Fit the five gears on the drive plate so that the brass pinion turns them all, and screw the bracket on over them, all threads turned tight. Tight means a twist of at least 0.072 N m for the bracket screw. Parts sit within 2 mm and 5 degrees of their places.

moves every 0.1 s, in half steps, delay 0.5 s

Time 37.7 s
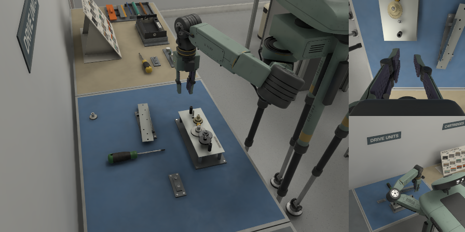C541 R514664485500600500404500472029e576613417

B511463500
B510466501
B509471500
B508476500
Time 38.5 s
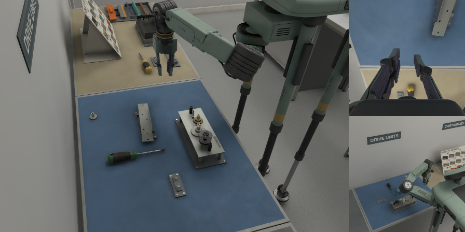C541 R495664514500600500404500471029e557613447

hold
hold
hold
R498500500500498500500
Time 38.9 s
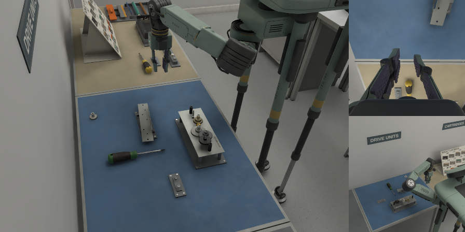C541 R491664520500600500404500472029e552613454

R486502491500482500500
R473504483500464500500e490508500
R455508472500442500500e482516499
R444510465500428500500e484504503
R438510461500418500500e476510505
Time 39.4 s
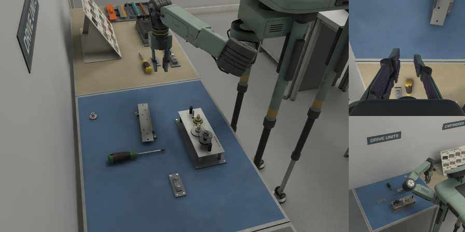C541 R491664520500600500404500472029e552613454

R438508461500416500500e474512505
R438510461500418500500e478502509
R438510459498418502500e481486513
R438508461498416502500e474506509
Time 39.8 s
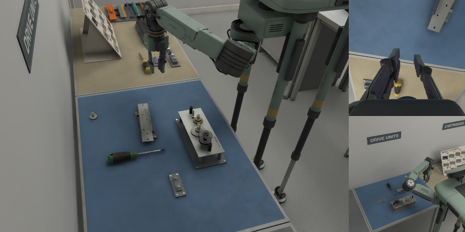C541 R486665517500600500413500450029e550615454

R438510461500416502500e468518506
R436516461500418500500e469512511
R436518461498418500500e469498517
R440522463498418502500
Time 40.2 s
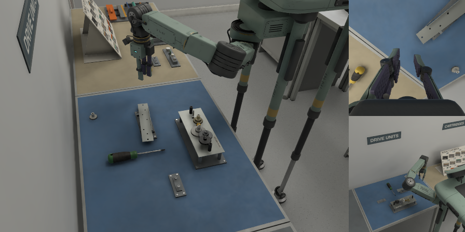C541 R473667509501600501456501410029e545616455

R438526461498418502500
R438528459500418502500
R438528463500418502500
R438530461498416502500
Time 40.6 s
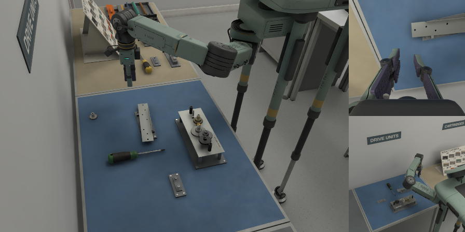C541 R458670500501600501522500402029e537617459

R436530463498416502500
R438528463500418502500
R442528463500422502500
R453522472500438502500
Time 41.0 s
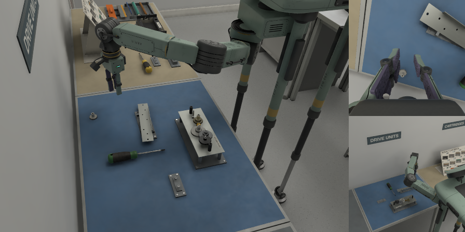C541 R447674493501600500567500426029e532618462

R465516480500454500500
R482508491500478500500
R494502496
R500500500498500502500
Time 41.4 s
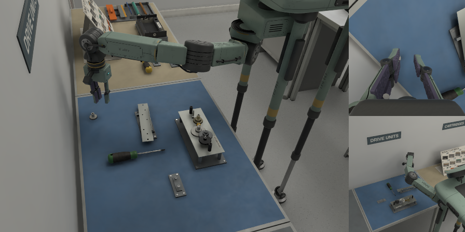C541 R434680485500600500597500477029e523620467

R500498500
hold
R498504500
R494522504
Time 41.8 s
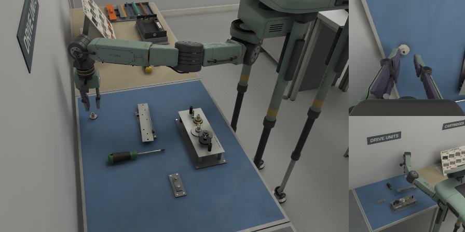C541 R427684480501600501599499511029e516623471

R490540504
R492548504
R496540500
R500522500
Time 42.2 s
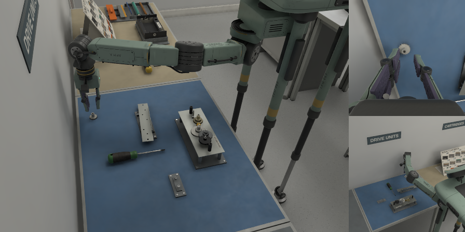C541 R427684480500600500599500511029e517623471

hold
hold
hold
hold
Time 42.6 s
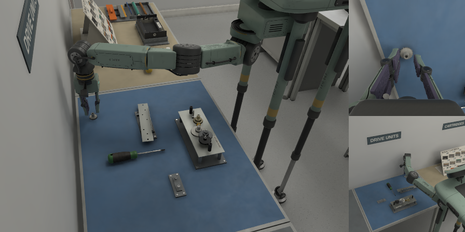C541 R425690480500600500599500511029e515626471

R500500500500500500480
hold
hold
hold
hold
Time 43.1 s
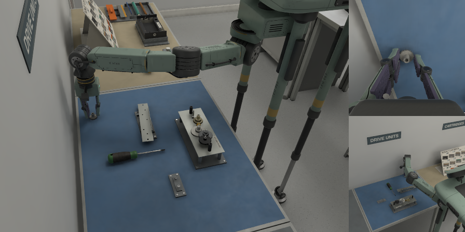C541 R425693480500600500599500511028e515628471

hold
R500498500
R500482500500500500497
R502466500
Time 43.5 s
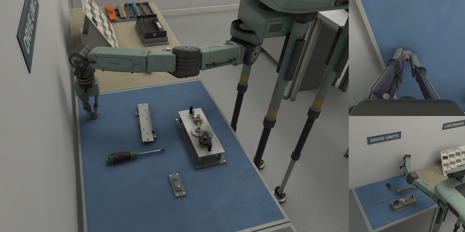C541 R425693480500600500599500511010e515628471

R518454499500498500500
R540454494500496500500
R571458489500494500500
R595464489502490500500e587476442
R607466487502488500500e599486439
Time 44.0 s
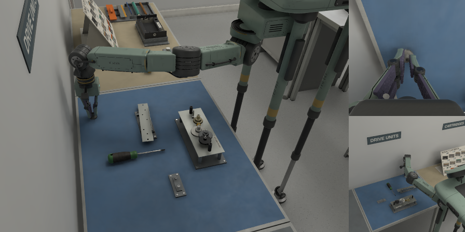C541 R425692480500600500599500511009e515627471

R609468487500488498500e599500443
R611468487500490498500e597502451
R609468487502490498500e598496461
R609470485502488498500
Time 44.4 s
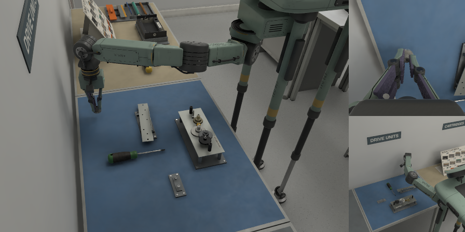C541 R433683479500600500599500514009e523620467

R609472487500488498500
R613478487500490496500e603500479
R615482488502490498500e603522479
R613486485502488498500e607522485
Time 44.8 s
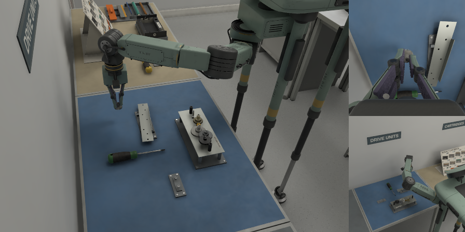C541 R455676477499600499598501521009e544619455

R615488486502488498500e610510497
R613488485500490498500e612502507
R615490486500488498500e615504516
R615488486502488498500e617498528
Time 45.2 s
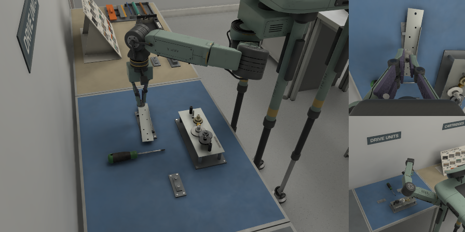C541 R478670474499600499596501529009e565616450

R607490487502490498500e612496536
R581502490502492498500e583506528
R548516494
R522520497500498498500
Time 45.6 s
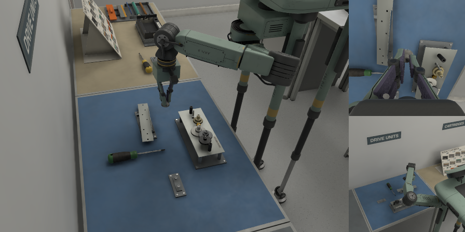C541 R501667471499600499593501537009e589619449

R508518498
hold
R500504500
hold
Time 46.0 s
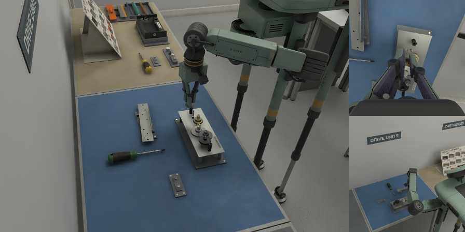C541 R523666469499600500590501544009e611619455

hold
hold
R496504500
R494510500
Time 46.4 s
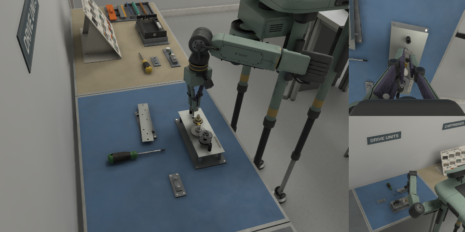C541 R525669468500600500590500544009e614621455

R496518500
R500524500
R500528500
R500530500
R500526500
R500518500
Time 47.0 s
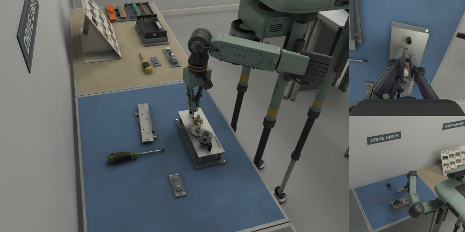C541 R525670468500600500590500544009e613621455

hold
hold
R500512502502488500500
R500512502502480500500
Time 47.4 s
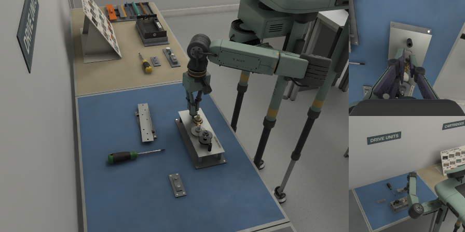C541 R525676468500600500590500544009e614623454

R500512502502494498500
R500512500500516498500
R500510500500526500500
R500510502500526500500
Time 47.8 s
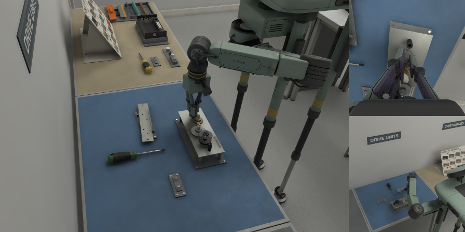C541 R525677468500600499590501544009e614624454

R500510502502508500500
R498510502502488500500
R498504502500486500500
hold
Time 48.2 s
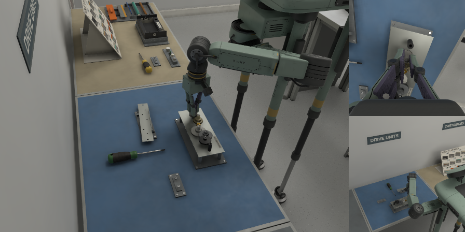C541 R525677468500600500588500547009e614623454

R500500502500498500500
hold
hold
R498500502500500500519
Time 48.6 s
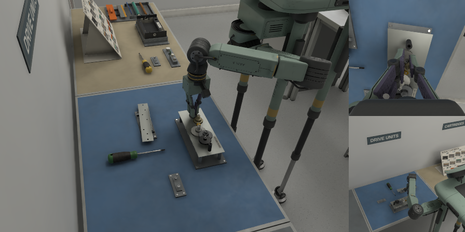C541 R525678468500600500591500542009e614625454

hold
hold
R500498500
hold
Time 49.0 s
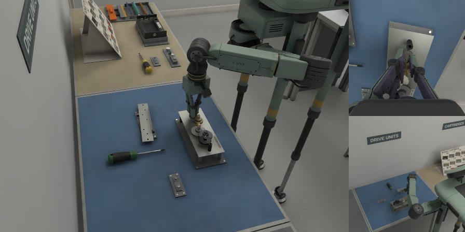C541 R525678468500600500590500545009e614624454

hold
R500498500
R500484500
R498470500
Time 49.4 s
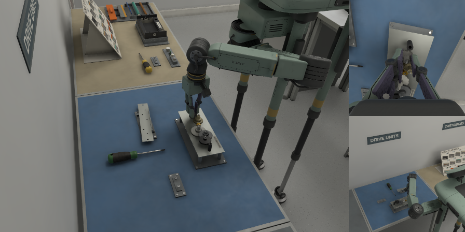C541 R525678469500600499590500544019e613624454

R484464501500504500500
R462468504500508500500
R430486507502514500500e423492474
R405504509500518500500e401500467
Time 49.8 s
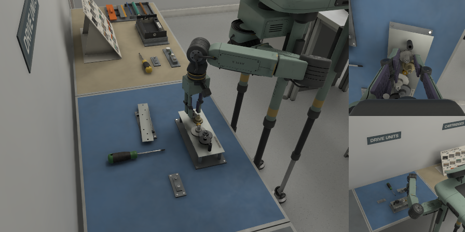C541 R525678469500600500590500545028e614624454

R393520511500522500500
R395530511500520500500
R397538509500520502500
R405542509500518502500
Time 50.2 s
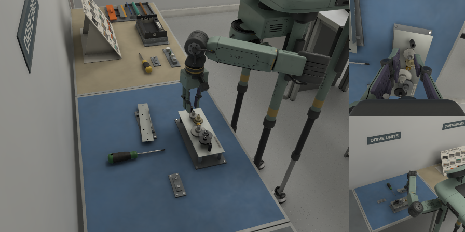C541 R521671469500600500591500542028e610620454

R424534508498516502500
R446526505498512502500
R472514503
hold
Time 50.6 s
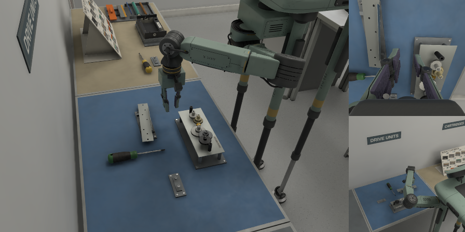C541 R501674471501600500596499529028e588621448

hold
hold
R498522500500500500492
R496542500
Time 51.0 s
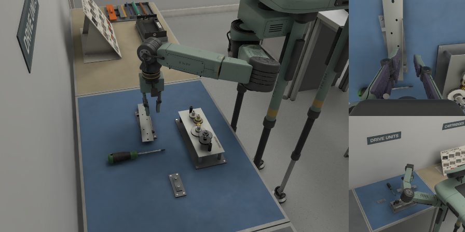C541 R484682473501600500598499518028e570624447

R496548502
R498536502
R500522500
hold
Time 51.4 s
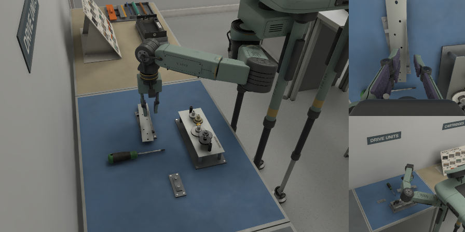C541 R484682473500600500598500518028e570624447

hold
hold
R500500500500500500480
hold
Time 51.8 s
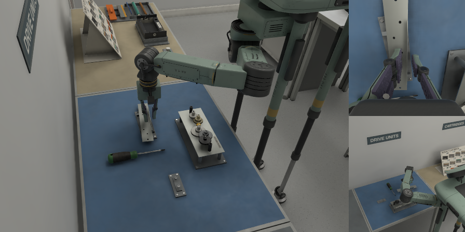C541 R483690473500600500598500518020e569627446

hold
hold
hold
hold
hold
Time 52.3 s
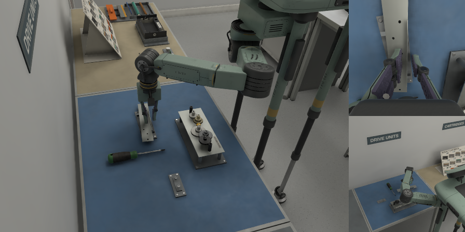C541 R483691473500600500598500518019e569628446

hold
R500490500
R500474500
R506456496500510500500e508490502
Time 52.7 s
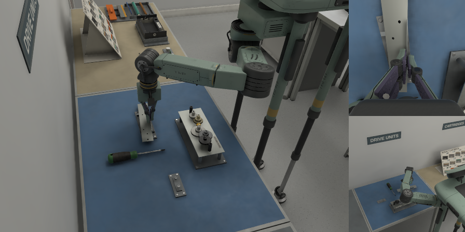C541 R483691473500600500598500518001e569628446

R514444493500528500500
R525444487500552500500
R535444480500576500500
R545448476500590500500
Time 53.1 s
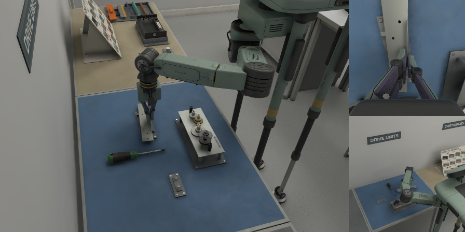C541 R483690473500600500598500518001e569628446

R547452474500596500500
R545462474500594498500e542496502
R545472476500594498500e544494504
R547482476500596500500e552486509
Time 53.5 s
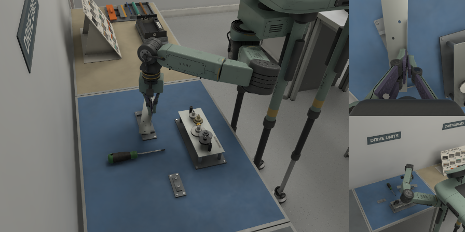C541 R487679471500600500600500492001e572625446

R547490474500598500500e552496507
R545494474500596500500e552490511
R545498474500596500500e550502508
R545496476500594500500e549494512
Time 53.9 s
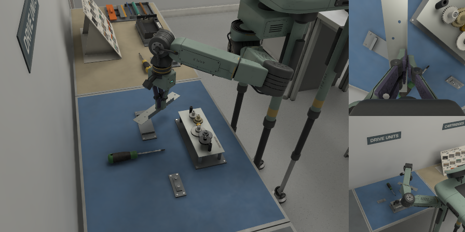C541 R496670466500600500573500431001e582626446

R545496476500594500500e545500512
R545496474498596500500e547494516
R547496474500598500500e545502514
R547496474500598498500e545496516
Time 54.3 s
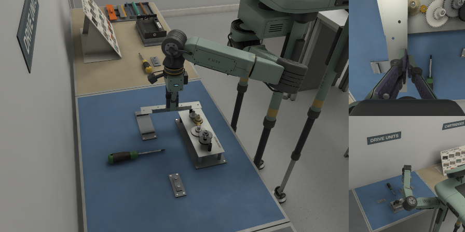C541 R506668460500600500512500401001e593625447

R545496476500594498500e541502514
R539502478500582500500e535506514
R529512483500560500500e529500513
R516520491500536500500e519494511
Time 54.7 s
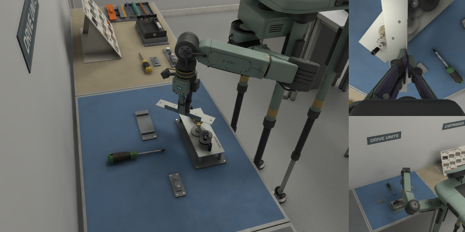C541 R515668455499600500447499415001e603625450

R506518496
R502514500
hold
hold
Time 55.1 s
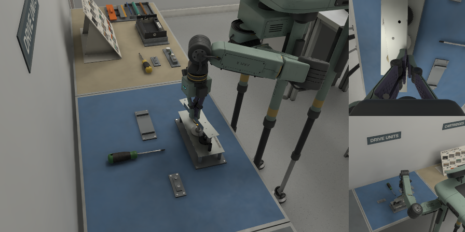C541 R524668451499600500408500462001e612625453

hold
R500502500500502500500
R500504500
R500508500
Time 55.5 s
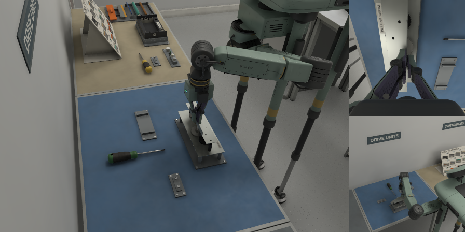C541 R525671450500600500404500471001e615625454

R500508500
R500510500
R500510500
hold
hold
